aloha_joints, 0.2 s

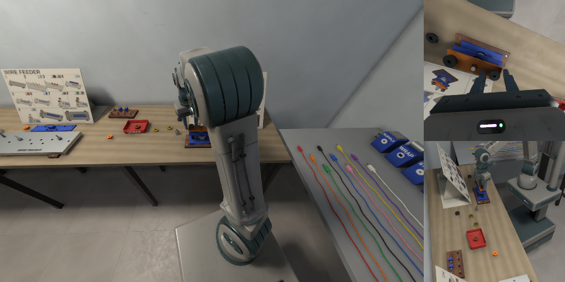R joints -26 15 -24 102 7 65 173, 515 45 117, 0 0 -100, -12 99 0, 39. Torso joints 345. Camera -1 124 556, 64 -23 -73, -33 -94 0
[-0.452, 0.254, -0.421, 1.777, 0.114, 1.139, 3.013, 0.36, 0.345]

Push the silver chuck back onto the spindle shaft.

[-0.466, 0.243, -0.437, 1.733, 0.110, 1.194, 2.970, 0.36, 0.344]
